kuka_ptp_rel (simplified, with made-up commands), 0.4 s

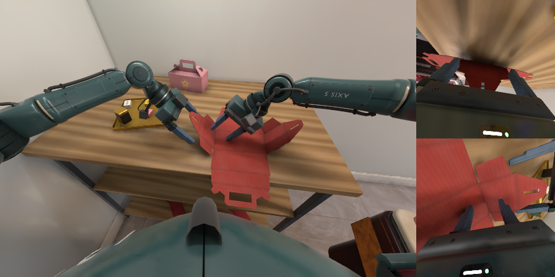R joints 95 44 -101 106 -72 47 -112, 468 -54 836, 10 60 -80, 20 77 60, 56. L joints 80 37 -78 92 111 -68 -49, 480 38 849, -9 -63 -77, 99 -15 1, 110. Torso joints 250. Base. Head -1 46. Camera 110 -1 1179, 69 -1 -72, -2 -100 0

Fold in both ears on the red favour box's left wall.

R: PTP_REL {A1 -0.97, A2 -0.57, A3 0.34, A4 -0.44, A5 -0.75, A6 -0.49, A7 -4.02}
L: PTP_REL {A1 -0.13, A2 -3.25, A3 -0.52, A4 -0.25, A5 -1.79, A6 1.50, A7 2.79}
